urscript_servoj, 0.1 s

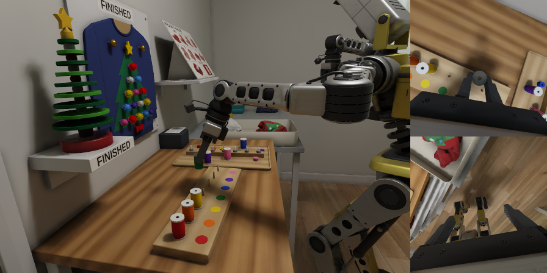R joints 115 48 -86 126 -63 97 -99, 307 -151 245, 0 0 -100, 0 -100 0, 110. L joints 102 116 -100 106 -111 73 -137, 279 631 107, 27 32 -91, 76 -65 0, 27. Torso joints 381. Base. Camera -279 989 356, 80 -54 -27, -58 -82 -5
servoj([2.0105, 0.8317, -1.5071, 2.2037, -1.0987, 1.7007, -1.7284]) # right
rq_move(0) # right
servoj([1.7760, 2.0192, -1.7452, 1.8525, -1.9402, 1.2805, -2.3982]) # left
rq_move(192) # left
set_torso([0.381])
set_base([0.000, 0.000, 0.0000])

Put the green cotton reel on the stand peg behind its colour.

servoj([1.7537, 2.1377, -1.7221, 1.8322, -1.9048, 1.2380, -2.5374]) # left
rq_move(215) # left
set_base([0.000, 0.000, 0.0003])
